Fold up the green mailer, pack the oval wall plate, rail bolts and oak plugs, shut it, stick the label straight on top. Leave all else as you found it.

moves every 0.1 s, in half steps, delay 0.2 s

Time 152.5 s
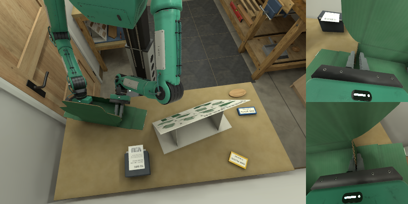C564 R382719339492583444401500515003e346659451 L438706332486541410401500515016e512640333

L519484515549502496500e569476486
L523486497571504494500e578442459
L524484495579506492500e576430456
L525482497579506492500e572428460
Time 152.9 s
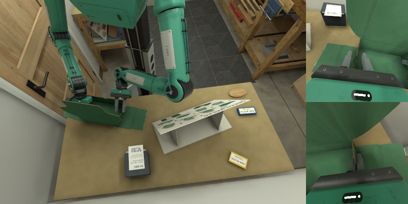C564 R382719339492583444401500515003e346659451 L443702337487571431401499517032e525637332

L527480500579504492500e565426464
L536482500579504492500e565424470
L547486495580504494500e567424478
L564502484562502499500e572440496
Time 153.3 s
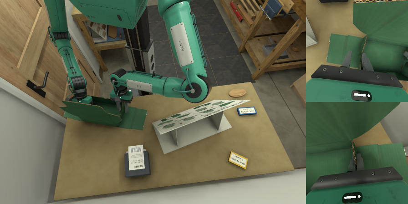C564 R382719339492583444401500515003e345659451 L448699336491596473402496519032e539622325

L577520475534502501500e576458514
L587540473513500503500e573474526
L587550473504500503500e564482531
L569566477501500502500e542498526
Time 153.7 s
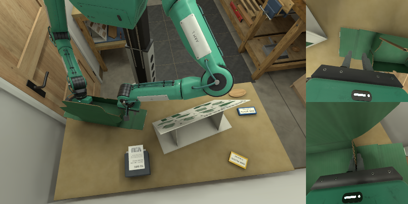C564 R382719339492583444401500515003e345659451 L463702332491600501402491518032e554613326

L539580485501500502500e512518519
L517574494e492526511
L505548497
L500520500
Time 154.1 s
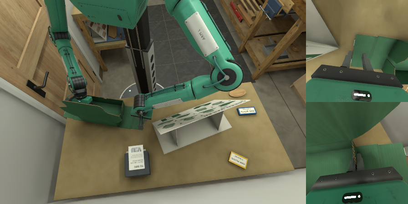C564 R382719339492583444401500515003e345659451 L473718328490599503402489518032e559615331

L499506503
hold
hold
R498520501 L492502502500506500500
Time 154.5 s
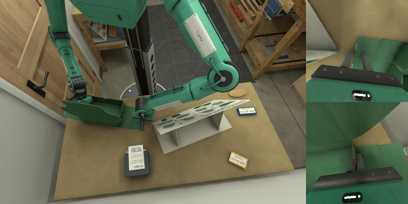C564 R382719339492583444401500515003e345659451 L474720328490599502402490518032e558616331

R498524501 L485502501500510500500
L479502502
L479500502
L485500501499502503500
